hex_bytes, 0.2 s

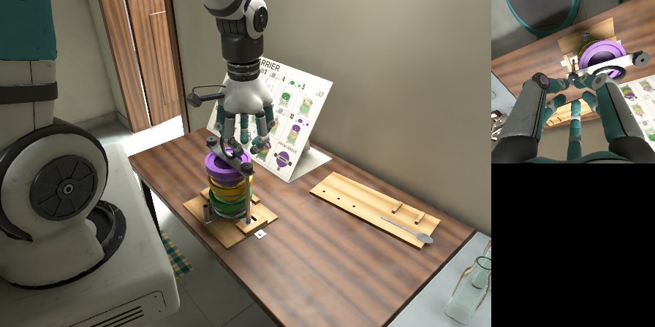R -9 386 623, 0 100 0, 58 0 82, 30, tips 0 -24 146, 20 -12 146, 17 16 145, -8 21 146, -21 -4 145. Base. Camera 1384, -2 57 82, 100 3 0

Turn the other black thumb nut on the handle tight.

809807752800800800CC980080080080D8147FE8008008007EA7F57FA7F67F4801800800800
